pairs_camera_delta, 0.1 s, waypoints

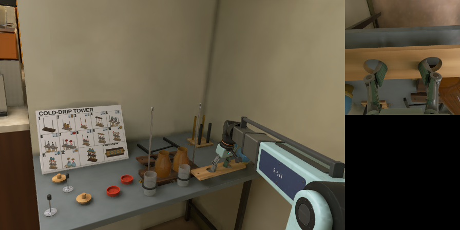R 233 261 1221, -17 88 45, -86 9 -50, 64. Camera 1433, 9 -95 -32

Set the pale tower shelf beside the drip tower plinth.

position x=-3 y=+35 z=+11 grip=-16
